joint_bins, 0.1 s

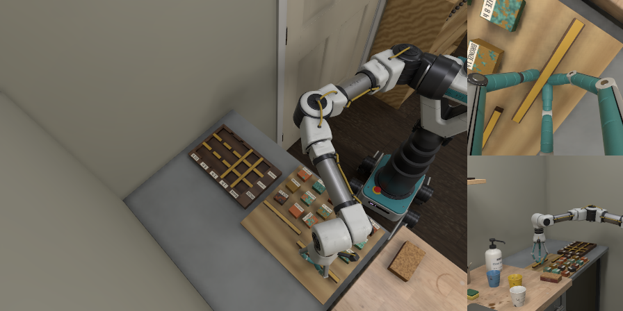R joints 104 24 -99 78 99 -87 63, 704 -106 40, 0 0 -100, 99 -17 0, 9, tips 0 -15 199, 4 8 197, -6 7 197. Torso joints 288. Base. Camera 965 -90 1145, -33 -37 -87, -61 79 -11

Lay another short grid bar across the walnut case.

131 138 127 136 128 125 141 0 128 128 128 129 127 128 127 127 128 128 128 128 128
